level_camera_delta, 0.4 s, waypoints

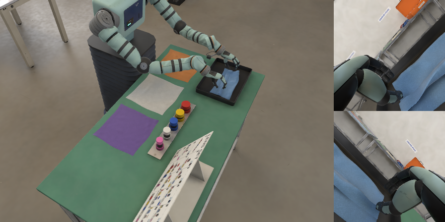R 305 1050 1088, 36 91 -20, 79 -42 -44, 30, tips 12 18 105, 18 61 105, 4 61 105. L 402 1052 1255, 37 91 -20, -79 42 44, 30, tips 13 -18 104, 17 -61 105, 3 -61 105. Base. Camera 1103, 0 76 65, 100 0 0

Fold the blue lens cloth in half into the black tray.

R508496496502500505500t500500500i500500500m500500500 L508495496502500505501t500500500i500500500 B500501500
